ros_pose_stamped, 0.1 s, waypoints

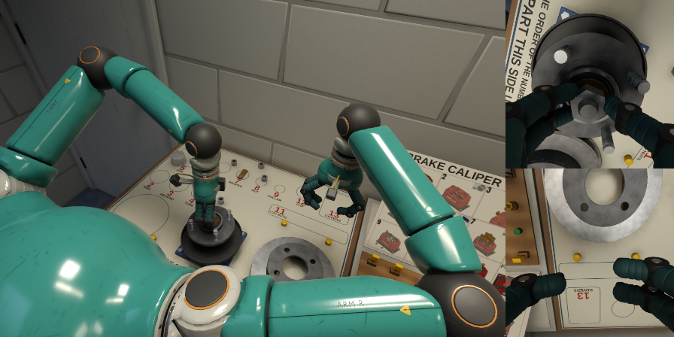R 418 -340 210, -1 0 -100, -1 100 0, 37, tips 0 -28 130, 12 26 131, -12 26 131. L 326 -70 136, 0 1 -100, 94 33 0, 22, tips 0 20 145, 12 -18 146, -12 -21 146. Base. Camera -42 -337 710, 68 29 -67, 43 -90 5
right_pose: {position: {x: 0.4183, y: -0.3396, z: 0.2104}, orientation: {x: 0.007, y: -1.000, z: 0.001, w: 0.006}}
right_gripper: {position: 0.0370}
right_thumb: {thumb_x: 0.0000, thumb_y: -0.0277, thumb_z: 0.1296}
right_index: {index_x: 0.0115, index_y: 0.0264, index_z: 0.1306}
right_middle: {middle_x: -0.0115, middle_y: 0.0264, middle_z: 0.1309}
left_pose: {position: {x: 0.3265, y: -0.0696, z: 0.1365}, orientation: {x: -0.579, y: -0.815, z: -0.004, w: 0.004}}
left_gripper: {position: 0.0223}
left_thumb: {thumb_x: 0.0000, thumb_y: 0.0201, thumb_z: 0.1449}
left_index: {index_x: 0.0115, index_y: -0.0181, index_z: 0.1457}
left_middle: {middle_x: -0.0115, middle_y: -0.0205, middle_z: 0.1460}
base: {forward: 0.0000, left: 0.0000, turn_left: 0.000}

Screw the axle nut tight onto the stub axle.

right_pose: {position: {x: 0.4187, y: -0.3400, z: 0.2102}, orientation: {x: 0.007, y: -1.000, z: -0.001, w: 0.005}}
right_gripper: {position: 0.0382}
right_thumb: {thumb_x: 0.0000, thumb_y: -0.0278, thumb_z: 0.1296}
right_index: {index_x: 0.0115, index_y: 0.0266, index_z: 0.1307}
right_middle: {middle_x: -0.0115, middle_y: 0.0269, middle_z: 0.1309}
left_pose: {position: {x: 0.3273, y: -0.0727, z: 0.1365}, orientation: {x: -0.771, y: -0.637, z: 0.001, w: 0.004}}
left_gripper: {position: 0.0075}
left_thumb: {thumb_x: 0.0000, thumb_y: 0.0076, thumb_z: 0.1402}
left_index: {index_x: 0.0115, index_y: -0.0121, index_z: 0.1439}
left_middle: {middle_x: -0.0115, middle_y: -0.0095, middle_z: 0.1424}
base: {forward: 0.0001, left: -0.0004, turn_left: 0.000}
